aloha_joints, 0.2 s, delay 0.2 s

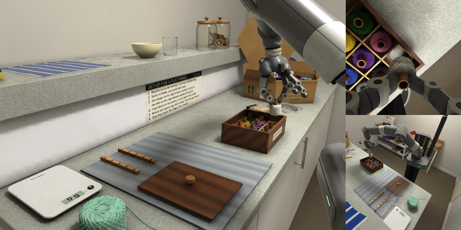R joints 23 50 -67 90 17 79 33, 262 -561 162, -15 -8 -98, -86 -48 17, 12, tips 0 -19 176, 30 108 169, 0 16 178, -30 108 169. Torso joints 803. Base. Camera 285 567 442, 33 -89 -31, -94 -35 -1
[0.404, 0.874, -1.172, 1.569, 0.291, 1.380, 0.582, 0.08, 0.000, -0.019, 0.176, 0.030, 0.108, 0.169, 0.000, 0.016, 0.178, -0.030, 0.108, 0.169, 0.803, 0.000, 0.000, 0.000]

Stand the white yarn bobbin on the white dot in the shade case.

[0.408, 0.922, -1.145, 1.612, 0.381, 1.297, 0.583, 0.00, 0.000, -0.015, 0.175, 0.030, 0.108, 0.169, 0.000, 0.011, 0.176, -0.030, 0.108, 0.169, 0.803, 0.000, 0.000, 0.000]
